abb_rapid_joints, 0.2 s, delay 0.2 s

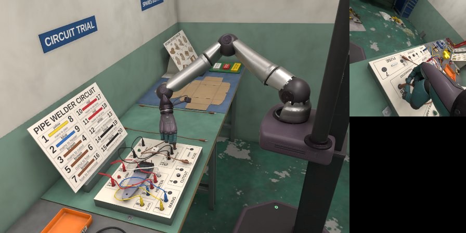R joints 16 67 52 79 -13 61 -102, 508 212 852, 0 0 -100, -59 81 0, 0, tips 17 36 107, 19 53 108, 6 43 74, -10 40 66, -21 39 60. Torso joints 679. Base. Camera -59 1083 1591, 46 -73 -50, -86 -50 -7
MoveAbsJ [16.1,67.0,51.5,78.9,-13.3,61.4,-101.8], vmax, fine, tool0;
g_MoveTo 0.0;
Set_thumb [17.4,35.9,106.9];
Set_index [19.0,53.2,108.5];
Set_middle [6.3,43.1,73.9];
Set_ring [-10.5,40.0,65.9];
Set_little [-21.5,39.0,59.7];
Set_torso [679.4];
Set_base [0.0,0.0,0.0];

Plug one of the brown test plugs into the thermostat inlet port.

MoveAbsJ [16.0,68.0,51.1,78.9,-13.7,60.7,-102.3], vmax, fine, tool0;
Set_thumb [19.5,48.4,99.3];
Set_index [22.0,41.0,100.1];
Set_middle [6.3,43.1,70.7];
Set_ring [-9.5,40.0,62.9];
Set_little [-20.5,39.0,56.7];
Set_base [0.0,-0.1,0.0];
